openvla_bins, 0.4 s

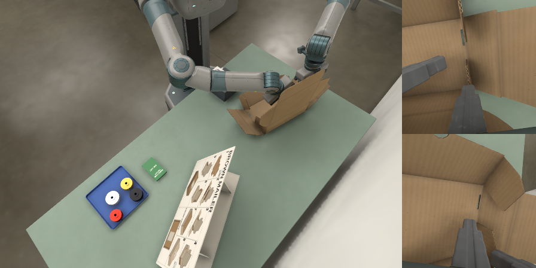R 401 -168 1149, 53 11 84, 67 -66 -34, 0. L 467 -170 1107, 13 59 79, 86 -47 21, 0. Base. Camera 1000, -5 -47 -88

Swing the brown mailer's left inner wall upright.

62 124 89 99 87 152 0 128 128 128 128 128 128 0 128 128 128
